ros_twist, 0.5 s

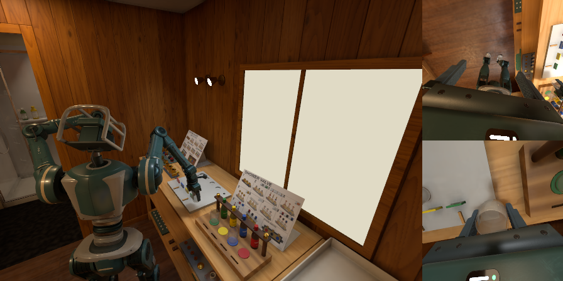R 225 -459 111, 7 -16 -98, -92 -40 0, 57. L 400 116 435, 0 0 -100, 0 -100 0, 110. Base. Camera -834 -391 893, 93 -15 -34, -16 -99 0

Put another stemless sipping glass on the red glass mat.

right_twist: {linear: {x: -0.194, y: -0.100, z: 0.098}, angular: {x: -0.01, y: 0.00, z: 0.02}}
right_gripper: {position: 0.051}
left_twist: {linear: {x: 0.000, y: 0.000, z: 0.000}, angular: {x: 0.00, y: 0.00, z: 0.00}}
left_gripper: {position: 0.110}
cmd_vel: {linear: {x: 0.000, y: 0.000}, angular: {z: 0.000}}
